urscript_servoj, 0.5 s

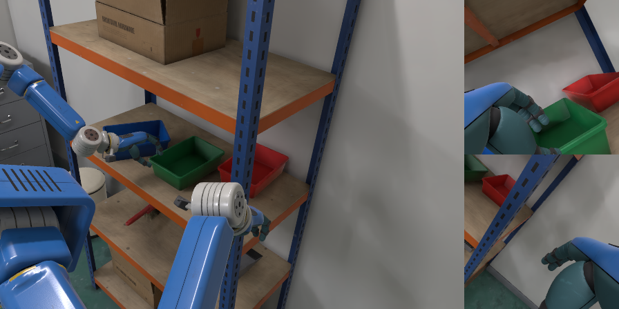R joints -27 77 39 133 -106 74 -152, 406 -404 243, 0 0 -100, 100 0 0, 96, tips 15 -12 123, 21 106 124, 4 106 125. L joints 76 63 -106 118 -15 -54 136, 604 119 116, 47 -32 -82, -87 -2 -50, 36, tips 15 -21 125, 21 -73 126, 4 -72 125. Torso joints 763. Base. Camera -70 -726 857, 66 51 -55, 65 -76 8
servoj([-0.4716, 1.3446, 0.6857, 2.3169, -1.8446, 1.2830, -2.6452]) # right
rq_move(0) # right
set_thumb([0.015, -0.012, 0.123]) # right
set_index([0.021, 0.106, 0.124]) # right
set_middle([0.004, 0.106, 0.125]) # right
servoj([1.3253, 1.0920, -1.8415, 2.0549, -0.2575, -0.9407, 2.3668]) # left
rq_move(159) # left
set_thumb([0.015, -0.021, 0.125]) # left
set_index([0.021, -0.073, 0.126]) # left
set_middle([0.004, -0.072, 0.125]) # left
set_torso([0.763])
set_base([0.000, 0.000, 0.0000])

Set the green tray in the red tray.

servoj([-0.4708, 1.3459, 0.6868, 2.3162, -1.8438, 1.2841, -2.6450]) # right
servoj([1.3079, 1.0948, -1.8350, 2.0375, -0.2873, -0.9242, 2.3813]) # left
rq_move(158) # left
set_index([0.021, -0.073, 0.125]) # left
set_base([0.000, 0.000, 0.0001])
